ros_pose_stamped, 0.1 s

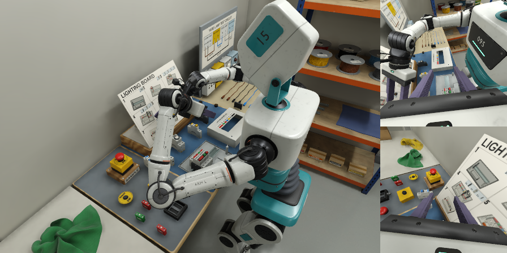R 546 122 198, 43 61 -67, 81 -58 -1, 66. L 316 94 320, -8 -75 -66, -100 10 0, 66. Base. Camera -84 799 926, 43 -63 -65, -84 -55 -2
right_pose: {position: {x: 0.5461, y: 0.1220, z: 0.1975}, orientation: {x: -0.814, y: -0.415, z: -0.359, w: 0.190}}
right_gripper: {position: 0.0663}
left_pose: {position: {x: 0.3164, y: 0.0936, z: 0.3198}, orientation: {x: 0.613, y: -0.673, z: 0.277, w: 0.308}}
left_gripper: {position: 0.0661}
base: {forward: 0.0000, left: 0.0000, turn_left: 0.000}

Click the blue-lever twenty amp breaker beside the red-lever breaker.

right_pose: {position: {x: 0.5310, y: 0.1622, z: 0.1683}, orientation: {x: -0.784, y: -0.462, z: -0.354, w: 0.217}}
left_pose: {position: {x: 0.3165, y: 0.0938, z: 0.3194}, orientation: {x: 0.612, y: -0.672, z: 0.279, w: 0.308}}
